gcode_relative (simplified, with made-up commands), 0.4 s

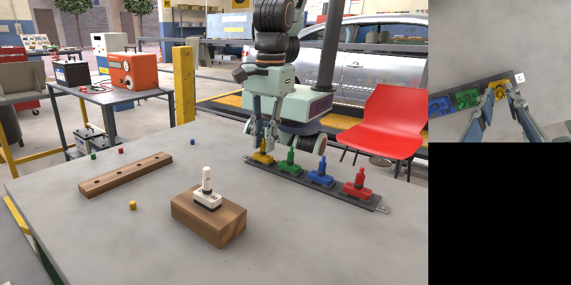R 393 189 944, 0 0 -100, -3 -100 0, 24. Base. Camera 917 512 1201, -67 -63 -39, -68 73 -1

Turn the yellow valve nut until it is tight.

G91 G1 X-0.2 Y0.4 Z1.0 A0.0 B0.2 C50.2 S24.2
